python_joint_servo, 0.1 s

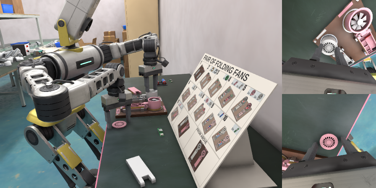R joints 85 34 -86 127 -93 93 -57, 313 -86 767, -1 0 -100, -51 -86 0, 76. L joints 103 55 -93 127 100 -91 45, 339 188 824, 0 0 -100, -45 -89 0, 40. Torso joints 229. Base. Camera 749 -743 1155, -42 84 -33, 90 43 -5
right.servo_j([1.477, 0.601, -1.503, 2.216, -1.617, 1.628, -0.998])
right.gripper.move(0.076)
left.servo_j([1.794, 0.966, -1.628, 2.222, 1.749, -1.595, 0.790])
left.gripper.move(0.040)
torso.move(0.229)
base.move(0.000, 0.000, 0.000)

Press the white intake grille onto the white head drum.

left.servo_j([1.792, 0.967, -1.628, 2.225, 1.747, -1.594, 0.791])
